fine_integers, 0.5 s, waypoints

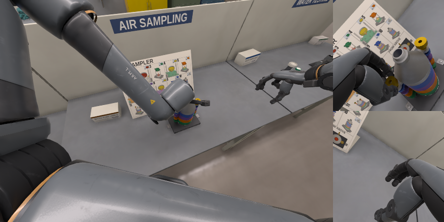R 541 -343 237, 1 0 -100, 93 37 1, 65, tips 17 6 123, 27 88 125, 6 88 125, -13 41 67. L 443 32 170, 1 0 -100, -98 -21 -1, 15, tips 20 -31 123, 25 -65 126, 6 -58 123, -14 -43 56. Base. Camera 121 15 584, 57 12 -81, 20 -98 0
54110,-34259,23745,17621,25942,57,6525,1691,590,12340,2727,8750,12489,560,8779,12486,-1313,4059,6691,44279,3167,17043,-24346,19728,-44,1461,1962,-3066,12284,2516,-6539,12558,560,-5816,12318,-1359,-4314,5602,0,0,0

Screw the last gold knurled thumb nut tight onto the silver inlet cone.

54132,-34280,23730,17622,25944,57,6551,1684,622,12340,2767,8762,12490,560,8794,12488,-1334,4058,6620,44629,2909,17104,-26347,17023,-66,2110,2048,-2690,12299,2525,-6898,12575,560,-6260,12358,-1349,-4318,5594,-2,0,6
